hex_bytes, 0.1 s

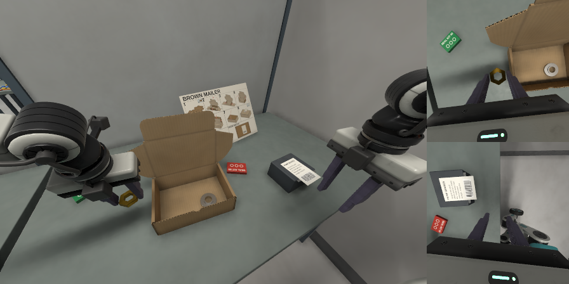R 307 325 210, 0 100 0, 28 0 -96, 50. L -231 345 222, -10 96 27, 95 1 32, 50. Base. Camera 1276, 0 59 81, 100 0 0

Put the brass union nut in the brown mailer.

8008008008008008009BD82E94080F800800800AFA800800800
